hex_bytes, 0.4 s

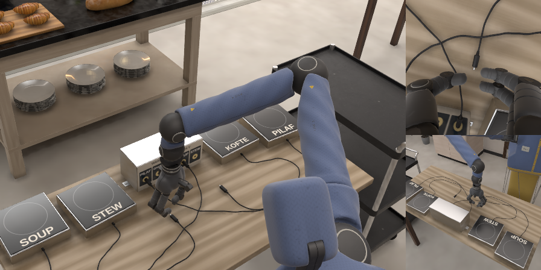R -29 1326 1212, 0 100 1, -64 1 -76, 25, tips 0 -24 159, 15 23 160, -15 23 160. Camera 1371, 4 64 77, 100 -6 0

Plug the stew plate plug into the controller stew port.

83080E8147F78037F7D6C800800800800800800800800800
